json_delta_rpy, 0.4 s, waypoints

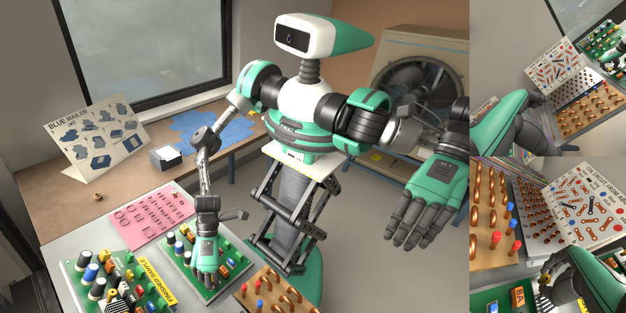R 525 98 58, 0 1 -100, 69 73 0, 15, tips 15 32 124, 24 62 126, 6 62 125, -10 40 66, -22 39 59. L 297 420 394, 0 -1 -100, -100 0 0, 96, tips 15 12 123, 21 -106 124, 4 -106 125, -13 -107 122, -28 -104 102. Base. Camera 775 449 783, -56 -60 -57, -73 69 0

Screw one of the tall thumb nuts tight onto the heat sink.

{"right": {"position": {"x": -0.8, "y": 1.1, "z": -2.4}, "rotation": {"roll": 0.0, "pitch": 0.1, "yaw": -21.8}, "grip": 0.00, "thumb": {"thumb_x": 8.0, "thumb_y": 49.0, "thumb_z": -30.4}, "index": {"index_x": -4.9, "index_y": -26.7, "index_z": -12.8}, "middle": {"middle_x": -0.9, "middle_y": -23.4, "middle_z": -13.4}, "ring": {"ring_x": 0.1, "ring_y": 0.0, "ring_z": -4.9}, "little": {"little_x": 1.6, "little_y": 0.0, "little_z": -4.2}}, "left": {"position": {"x": -0.2, "y": 0.2, "z": 0.0}}, "base": {"forward": 0.0, "left": -0.2, "turn_left": 0.0}}
